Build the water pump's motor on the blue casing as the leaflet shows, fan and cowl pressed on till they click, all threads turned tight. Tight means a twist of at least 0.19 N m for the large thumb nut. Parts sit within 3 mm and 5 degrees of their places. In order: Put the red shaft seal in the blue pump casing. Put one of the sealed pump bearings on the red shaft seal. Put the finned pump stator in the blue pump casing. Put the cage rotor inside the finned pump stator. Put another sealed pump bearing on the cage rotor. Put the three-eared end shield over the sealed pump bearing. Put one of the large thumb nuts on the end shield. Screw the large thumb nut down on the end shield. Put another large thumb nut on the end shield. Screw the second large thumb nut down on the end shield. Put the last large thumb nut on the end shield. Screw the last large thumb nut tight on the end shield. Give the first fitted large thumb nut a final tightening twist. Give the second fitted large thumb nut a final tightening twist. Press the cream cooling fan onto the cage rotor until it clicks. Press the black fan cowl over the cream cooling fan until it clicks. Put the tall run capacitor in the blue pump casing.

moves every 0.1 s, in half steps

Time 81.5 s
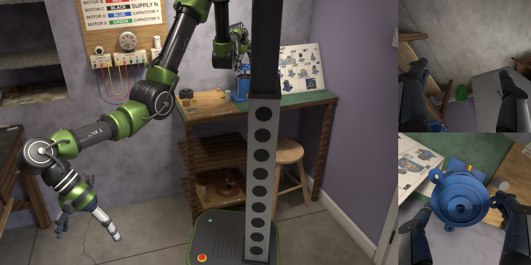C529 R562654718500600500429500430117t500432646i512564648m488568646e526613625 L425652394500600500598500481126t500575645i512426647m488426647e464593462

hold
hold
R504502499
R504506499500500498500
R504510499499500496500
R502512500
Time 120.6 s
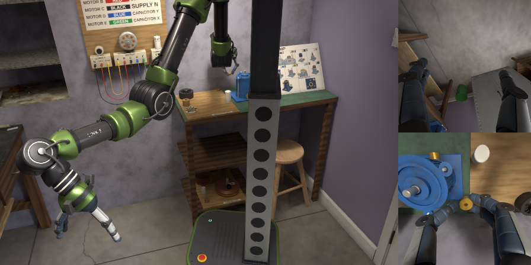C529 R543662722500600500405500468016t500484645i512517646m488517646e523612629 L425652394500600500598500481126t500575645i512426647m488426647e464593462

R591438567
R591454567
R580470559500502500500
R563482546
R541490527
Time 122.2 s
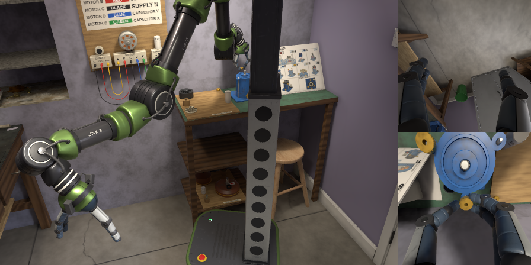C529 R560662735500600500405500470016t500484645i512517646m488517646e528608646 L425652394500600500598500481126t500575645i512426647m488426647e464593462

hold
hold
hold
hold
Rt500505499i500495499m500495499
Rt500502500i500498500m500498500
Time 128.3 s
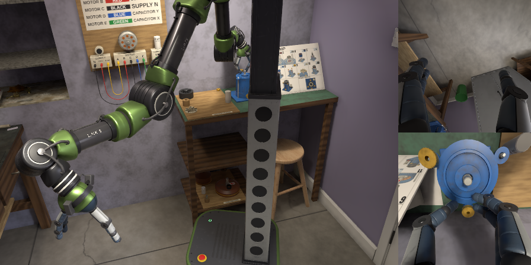C529 R563664731500600500404500471027t500479645i512523646m488524647e528610642 L425652394500600500598500481126t500575645i512426647m488426647e464593462

R508502543t500497501
R497500549
R493500550m500492499
R488500545m500491498
R471500521i500494499m500494499
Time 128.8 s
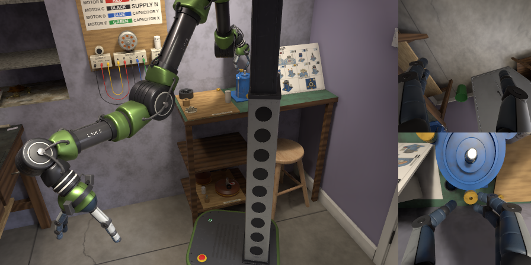C529 R561664739500600500404500470032t500477646i512530648m488522646e529607649 L425652394500600500598500481126t500575645i512426647m488426647e464593462

R458500491i500490499m500499500
R465500472i500491498
R482500465i500497499m500502500
R500498465i500501500
R506500466m500501500
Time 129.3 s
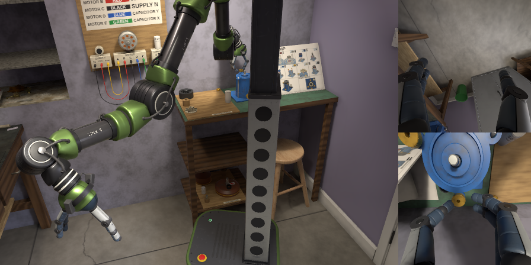C529 R557664735500600500404500470033t500471647i512521646m488522646e527609645 L425652394500600500598500481126t500575645i512426647m488426647e464593462

R505502473t500505499
R503502481t500507498
Rt500508498
Rt500509498
Rt500510498
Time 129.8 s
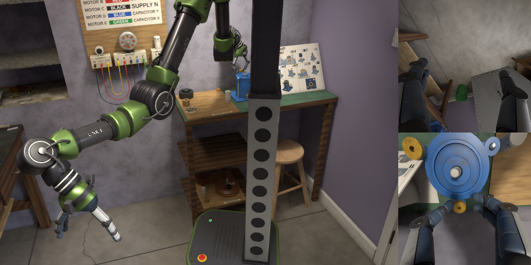C529 R558664732500600500404500471033t500472646i512522647m488522646e527609642 L425652394500600500598500481126t500575645i512426647m488426647e464593462

Rt500510498
R497500494t500511497
R497500482t500511497
R513500479t500512497
R539500489
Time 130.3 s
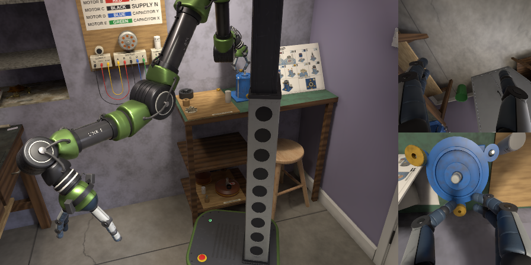C529 R559664730500600500404500471026t500479645i512522647m488522646e527610640 L425652394500600500598500481126t500575645i512426647m488426647e464593462

R548500508t500509498
R537500526t500501500
R517502538t500494502
R502500544t500492502
R495500550m500494499
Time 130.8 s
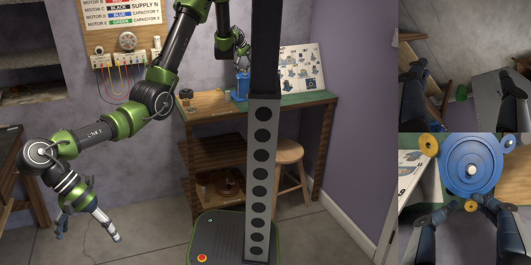C529 R563664735500600499404500470030t500479645i512523647m488529648e529608645 L425652394500600500598500481126t500575645i512426647m488426647e464593462

R491500550m500492499
R480498536m500492498
R463500507i500492498m500497499
R460502479i500490498m500501500
R474502466i500495499
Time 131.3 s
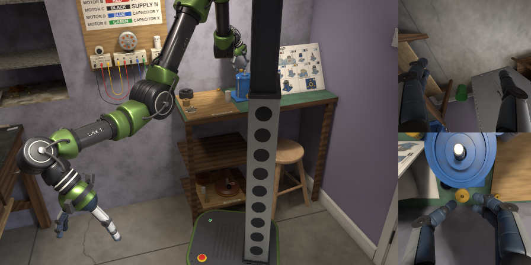C529 R557664738500600500404500471028t500477645i512522646m488521646e528607648 L425652394500600500598500481126t500575645i512426647m488426647e464593462

R492498465i500499500
R504498465i500501500
R507500462
R505502460t500506499
R517502469t500508498
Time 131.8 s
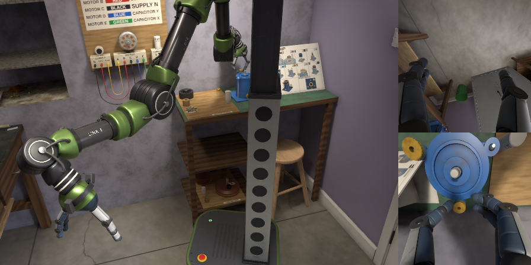C529 R558664731500600500404500471033t500472646i512522646m488523647e527610642 L425652394500600500598500481126t500575645i512426647m488426647e464593462

R542500484t500509498
R550500505
R539500526t500501500
R517502538t500498501
R502500546t500497501m500498500
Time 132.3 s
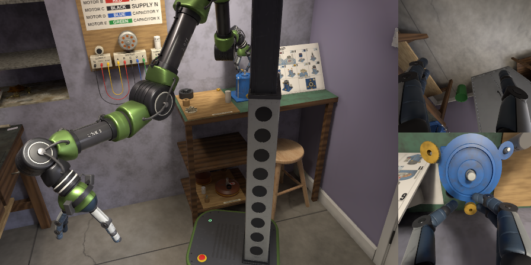C529 R563664733500600500404499470030t500478645i512522646m488529648e529609644 L425652393500600500598500481126t500575645i512426647m488426647e464593462

R493500550m500493499
R491502550m500491498
R480500536i500497500m500491498
R463500507i500492499m500497499
R460500481i500491499m500501501
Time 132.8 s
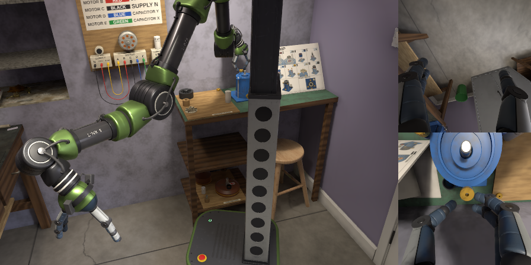C529 R559664739500600500404500471028t500477646i512524647m488520646e529607650 L425652394500600500598500481126t500575645i512426647m488426647e464593462

R474500466m500502501
R492498465i500499500
R504500465i500501500
R507502462
R505502460t500506499
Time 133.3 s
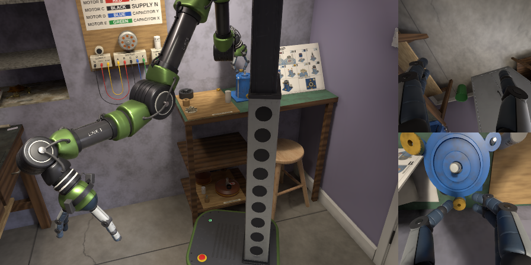C529 R557664733500600500404500471034t500471647i512522647m488522647e527609643 L425652394500600500598500481126t500575645i512426647m488426647e464593462

R517500469t500508498
R542500484t500509498
R550500505t500507498
R539500526t500501500
R517502538t500498501
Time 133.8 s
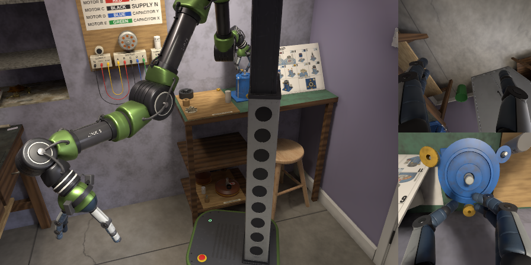C529 R563664732500600500404500470028t500479645i512522647m488526648e529609642 L425652394500600500598500481126t500575645i512426647m488426647e464593462

R502500546t500497501
R493500550
R491502550m500491498
R480500536m500492498
R463500507i500492499m500497499
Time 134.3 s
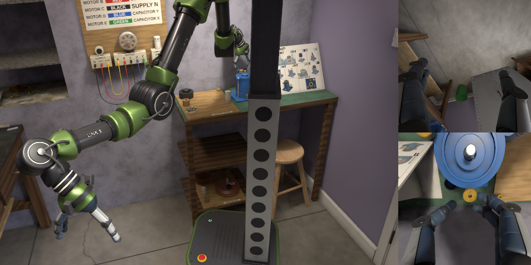C529 R560664740500600500404500471031t500477646i512528648m488521646e529607650 L425652394500600500598500481126t500575645i512426647m488426647e464593462

R460500481i500491498m500501500
R474500466
R492498465i500499500
R504500465i500501500
R507502462
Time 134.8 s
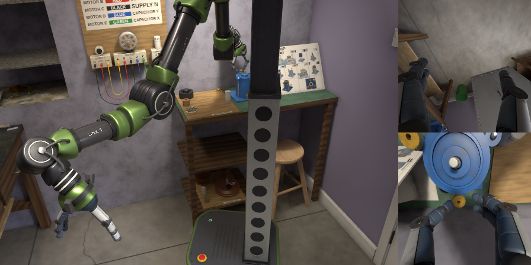C529 R557664735500600500404500470034t500471647i512522646m488522646e527609645 L425652394500600500598500481126t500575645i512426647m488426647e464593462

R505502460t500506498
R517500469t500508498
R542500484t500509498
R550500505
R539500526t500501500
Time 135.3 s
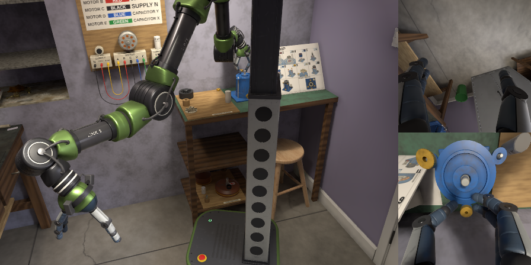C529 R562664731500600500404500471026t500479645i512522646m488523646e528610641 L424652394500600500598500481126t500575645i512426647m488426647e464593462

R512502532t500498500
R485502529t500497501
R475500521m500494499
Rm500493499
R491500504m500497500
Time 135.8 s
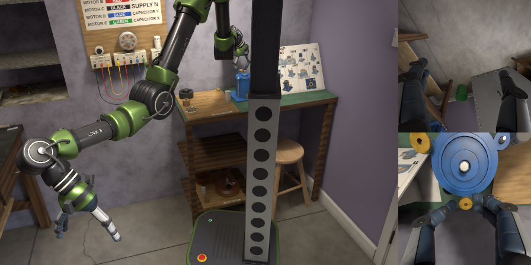C529 R560664735500600500404500471029t500476646i512522646m488522646e528608645 L425652394500600500598500481126t500575645i512426647m488426647e464593462

Rm500499500
Rm500501500
hold
R505500503
R512500512
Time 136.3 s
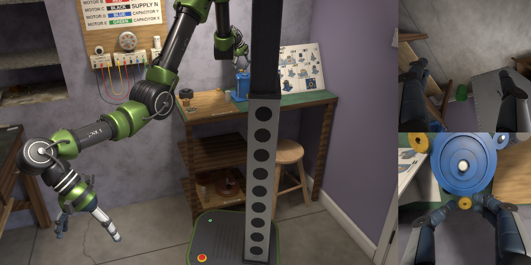C529 R560664735500600500404500471029t500476646i512522646m488522646e528608645 L425652394500600500598500481126t500575645i512426647m488426647e464593462

R521500525
R516500534
R502500536
R478500516
R460500491i500492499
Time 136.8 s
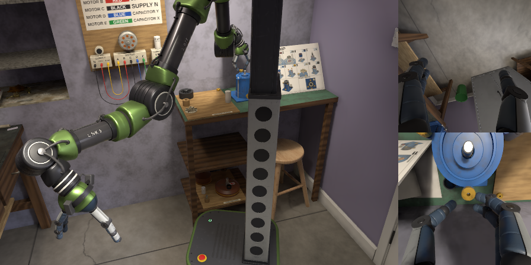C529 R560664740500600500404500471030t500476646i512525647m488522646e529606650 L425652394500600500598500481126t500575645i512426647m488426647e464593462

R466502471i500493499
R484500466i500498500
R500498465
R507500462i500501500
R507502460t500505499
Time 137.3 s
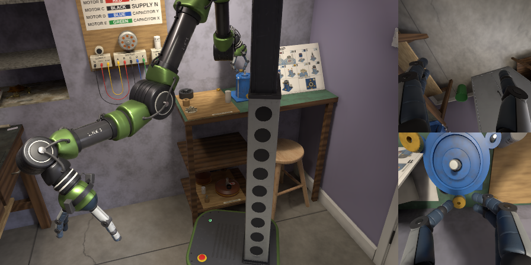C529 R557664734500600500404500471034t500471647i512522647m488522646e527609644 L425652394500600500598500481126t500575645i512426647m488426647e464593462

R507502462t500507498i500501500
R528502477t500509498
R550500493t500508498
R548500516t500503499
R528500532t500499500
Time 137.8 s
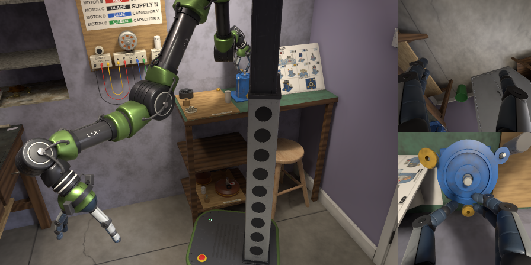C529 R563664731500600500404500471027t500479645i512522647m488525647e528610642 L425652394500600500598500481126t500575645i512426647m488426647e464593462

R508502543
R497500549t500498501
R493502550m500492499
R488500545m500491499
R471498521i500494499m500494499
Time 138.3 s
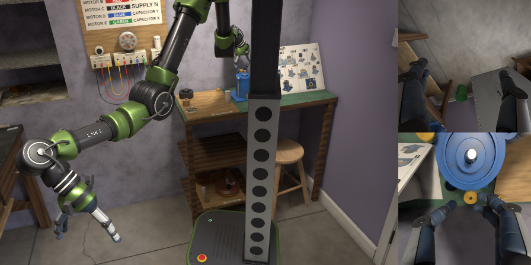C529 R561664739500600499404500470032t500477646i512529648m488522647e529607649 L424652394500600500598500481126t500575645i512426647m488426647e464593462

R458500493i500491498m500499500
R465500472i500491498m500501500
R482500467i500497499
R498498466i500501500
R506500464m500501500
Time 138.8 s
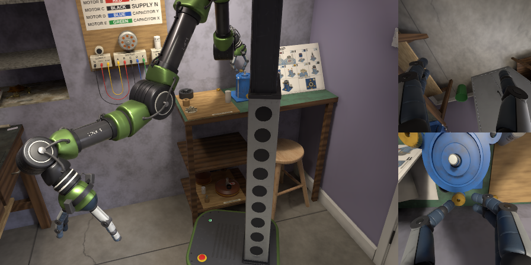C529 R557663735500600500404500470033t500472647i512521646m488522647e527608645 L425652394500600500598500481126t500575645i512426647m488426647e464593462

R507502460
R509502462t500507498
R528502475t500508498
R550500493t500508498
R546500516t500503499
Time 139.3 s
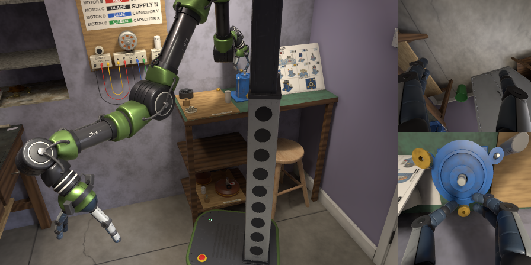C529 R561664730500600500404500471027t500478645i512522646m488522647e528610641 L425652394500600500598500481126t500575645i512426647m488426647e464593462

R528502532t500499500
R508502543t500498501
R497500549m500496499
R493500550m500492499
R488498545m500491498
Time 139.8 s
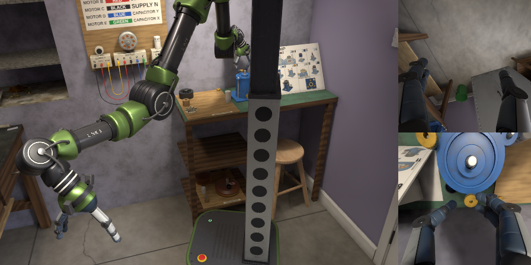C529 R562664738500600499404500470033t500477646i512529647m488524647e529607648 L425652394500600500598500481126t500575645i512426647m488426647e464593462

R471498521i500494499m500495499
R458500493i500491499m500499500
R465502472i500491499m500501501
R482500465i500497500
R500498465i500501500m500501500
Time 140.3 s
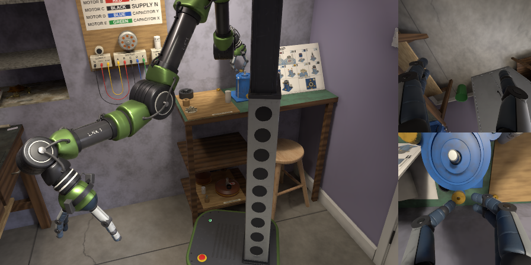C529 R556664737500600500404500471031t500474646i512520646m488522647e527608646 L425652394500600500598500481126t500575645i512426647m488426647e464593462

R507500462
R507502460
R504502465t500507498
R511502494t500508498
R518500523t500508498
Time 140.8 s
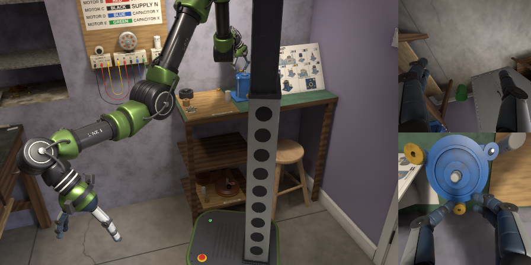C529 R558664731500600500404500471031t500475646i512523646m488522647e527610641 L425652394500600500598500481126t500575645i512426647m488426647e464593462

R518500533t500507498
Rt500505499
hold
hold
Rt500500501
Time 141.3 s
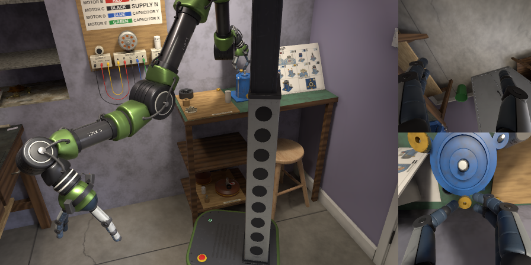C529 R560664735500600500404500471025t500480644i512523646m488522647e528608645 L425652394500600500598500481126t500575645i512426647m488426647e464593462

hold
Rt500498500
R502496500t500496500i500501500m500502500
R502476500t500496500
R496458503500498500500
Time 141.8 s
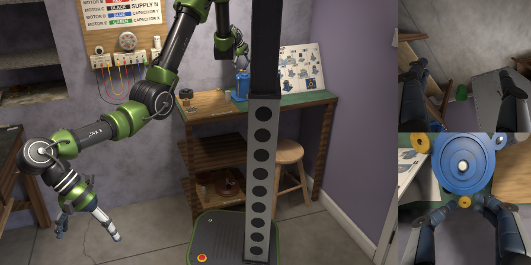C529 R560662735500600500404500471030t500476645i512523647m488524647e528608645 L425652394500600500598500481126t500575645i512426647m488426647e464593462

R467472510502488502500
R432504516505478503500t500499500
R404540521505470503500
R393562525505466503500
R393576525505466503500
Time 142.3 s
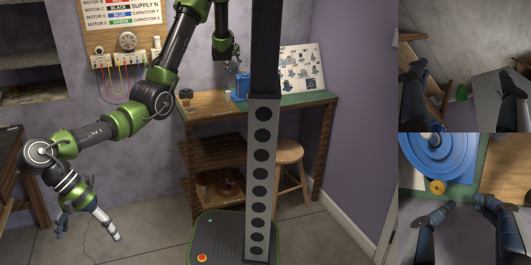C529 R544666739499600502411500455032t500475645i512524647m488524647e525609644 L425652394500600500598500481126t500575645i512426647m488426647e464593462

R395584525507468503500
R405590523507470505500
R414592519505472505500
R435584514505478503500
R457570510
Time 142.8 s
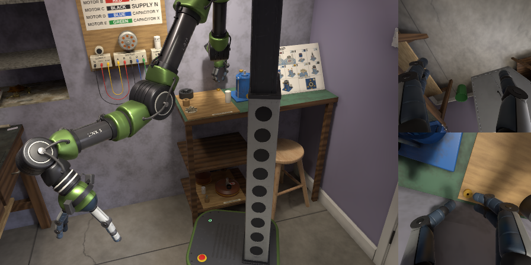C529 R526683743496600505421500439032t500475645i512524647m488524647e521608646 L425652394500600500598500481126t500575645i512426647m488426647e464593462

R479544506502492502500
R492522503
R498508500
hold
hold
R502518500
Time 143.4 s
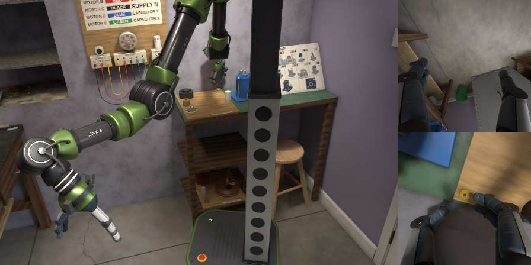C529 R524688744495600505423500437032t500475645i512524647m488524647e520608647 L425652394500600500598500481126t500575645i512426647m488426647e464593462

R502534500500502500500
R504544499
R502544500
R502538500
R502528500
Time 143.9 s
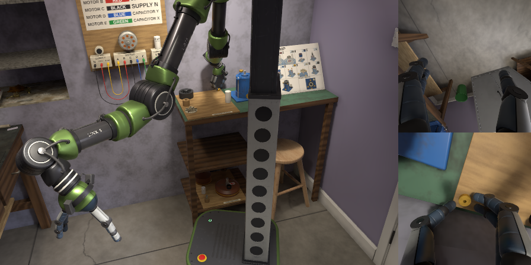C529 R524695743496600505422500437032t500475645i512524647m488524647e520607650 L425652394500600500598500481126t500575645i512426647m488426647e464593462

R502518500
hold
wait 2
R502500500
hold
Rt500508500i500492500m500492500
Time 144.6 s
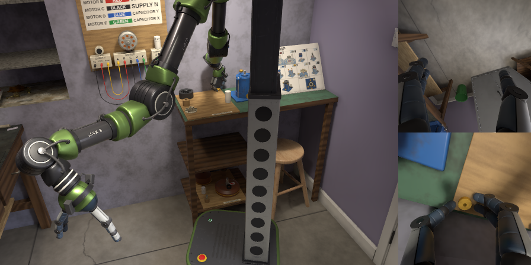C529 R524697743496600505422500437032t500475645i512524647m488524647e520606651 L425652394500600500598500481126t500575645i512426647m488426647e464593462

Rt500511500i500488500m500488500
Rt500506500i500495500m500495500
Rt500504499i500497499m500496499
Rt500506498i500496498m500496498
Rt500508497i500493498m500494498
Ri500494498m500494498
